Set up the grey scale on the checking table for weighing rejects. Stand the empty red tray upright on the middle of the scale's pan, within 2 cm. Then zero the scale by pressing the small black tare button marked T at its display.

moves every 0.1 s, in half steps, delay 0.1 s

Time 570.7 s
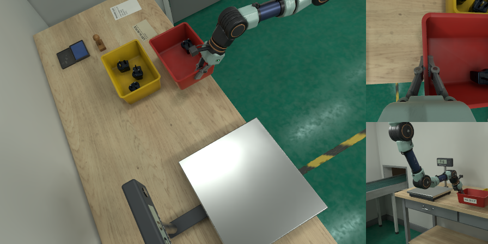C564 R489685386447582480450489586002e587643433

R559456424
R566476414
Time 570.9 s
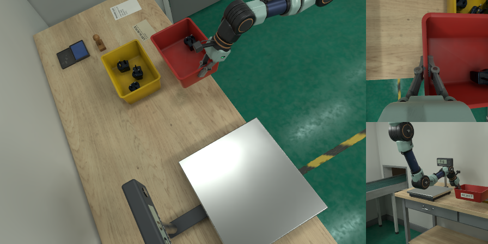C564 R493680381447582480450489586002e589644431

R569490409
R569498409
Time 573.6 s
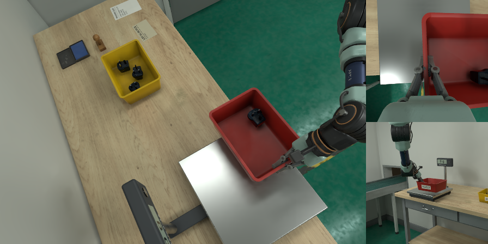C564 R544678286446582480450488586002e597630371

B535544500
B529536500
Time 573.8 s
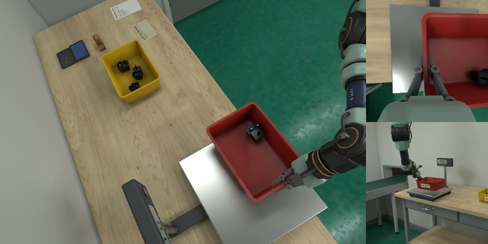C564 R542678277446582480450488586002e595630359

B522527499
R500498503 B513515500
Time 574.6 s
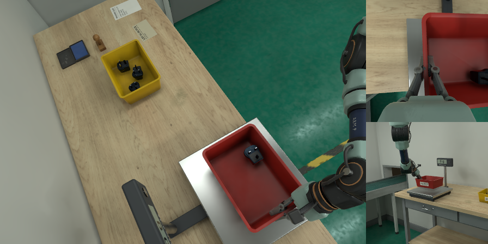C564 R540678265446582480450488586002e593630350

R502532501
R502536501
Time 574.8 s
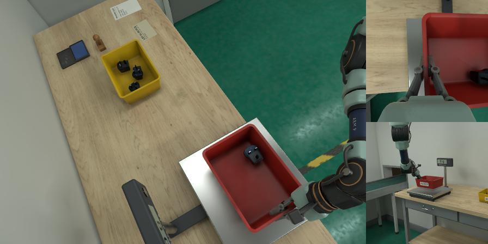C564 R540681265446582480450488586002e593630350

R503530500
R503522500
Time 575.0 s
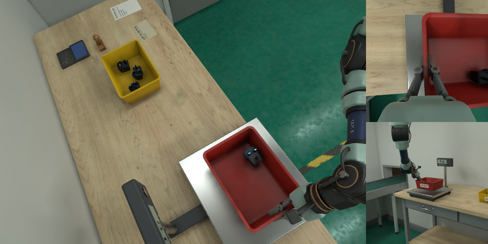C564 R541685265446582480450488586002e593630350

R502516501
R500508500
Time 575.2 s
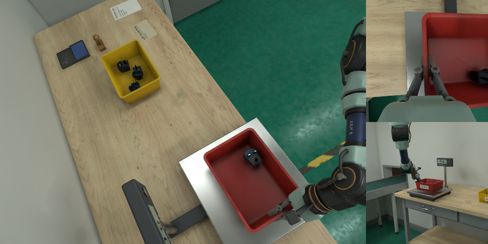C564 R541687265446582480450488586002e593630349

hold
hold
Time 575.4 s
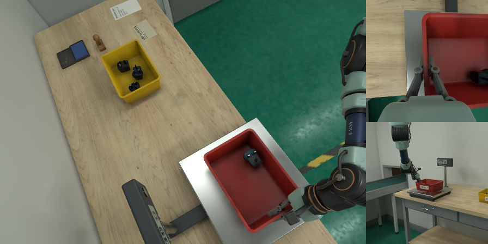C564 R541687265446582480450488586002e593630349

R499504502500500500540
hold
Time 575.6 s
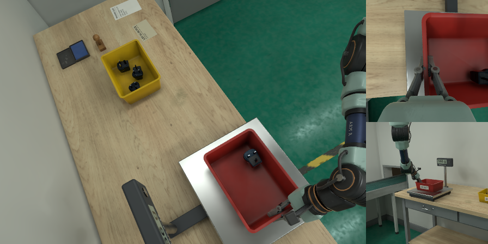C564 R541687265446582480450488586003e593630349

hold
hold
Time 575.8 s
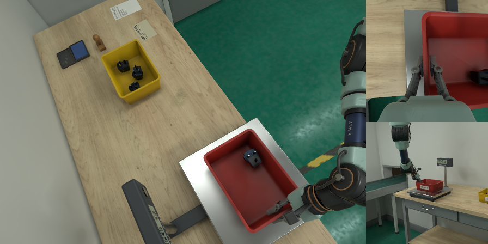C564 R541687265446582480450488586025e593630349

hold
hold
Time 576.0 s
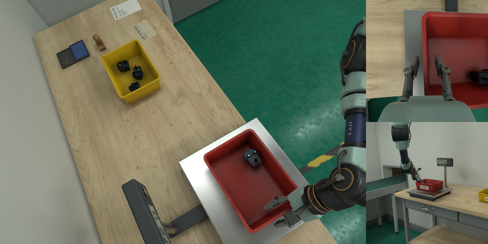C564 R541687265446582480450488586046e593630349

R504488501500500497500
R512468504501500496500
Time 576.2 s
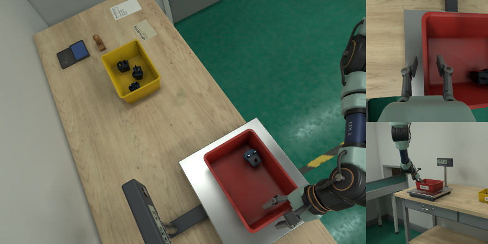C564 R541687265446582480450488586046e593630349

R517444507501500491500
R523426509503500490500
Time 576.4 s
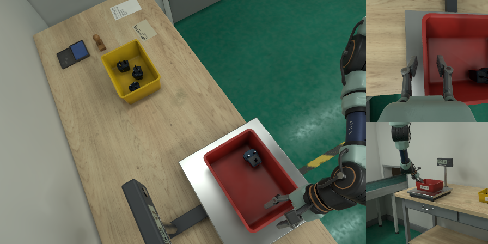C564 R543681266449584480449489586046e594631351

R516424526502500487500
R501440554503500485500
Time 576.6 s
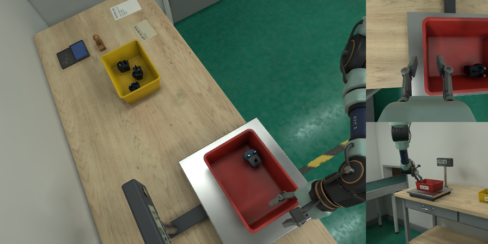C564 R545674267452585480449491585046e594632352

R481466582504502483500
R469486593504502483500
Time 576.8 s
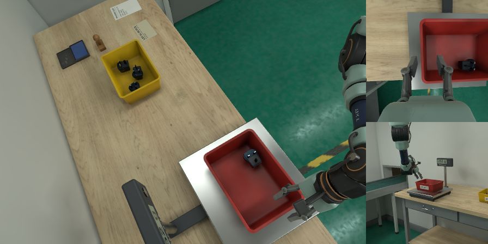C564 R544669274457588481448493585046e593635357

R463498594503500485500
R462502595503500485500
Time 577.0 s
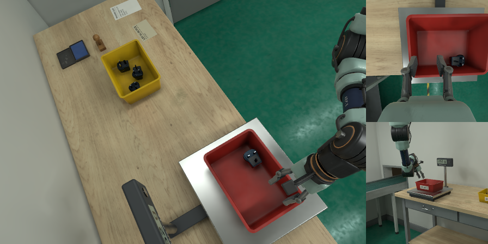C564 R540668286463591482448496585046e591638363

R464502592502502487500
R465502588504502488500
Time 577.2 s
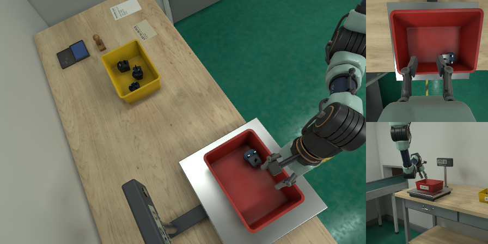C564 R537668293467593482448498585046e590640368

R471502572504500491500
R477502553503500492500
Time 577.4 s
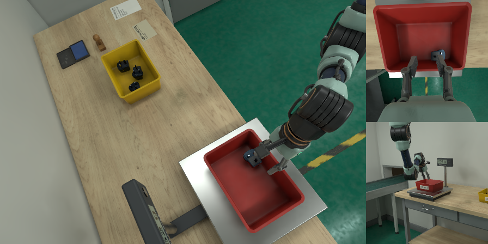C564 R533668303471594483448499585046e589642372

R487500532
R492500519502502497500
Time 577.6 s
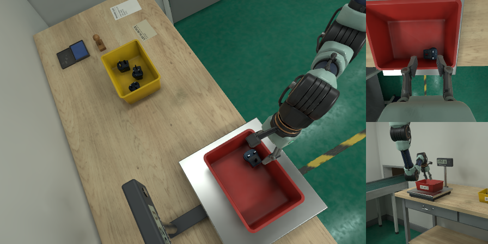C564 R531668307473595483448500585046e588642374

R497502508
hold
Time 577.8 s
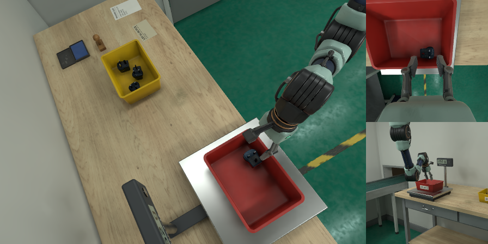C564 R531668308474595484449500586046e588642374

hold
hold
